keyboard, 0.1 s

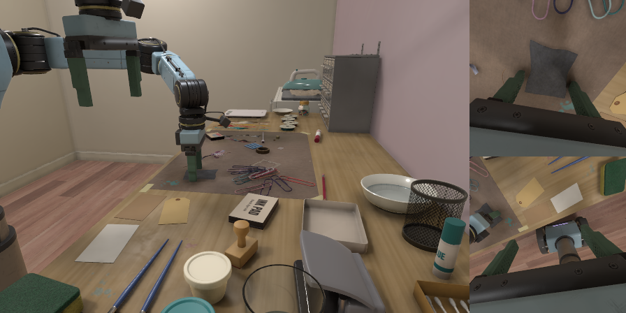R -216 63 523, 0 100 0, -37 0 -93, 110. L -112 298 741, 0 100 0, -3 0 -100, 78. Camera 312, -1 33 94, 100 2 0

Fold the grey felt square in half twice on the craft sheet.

L> x40
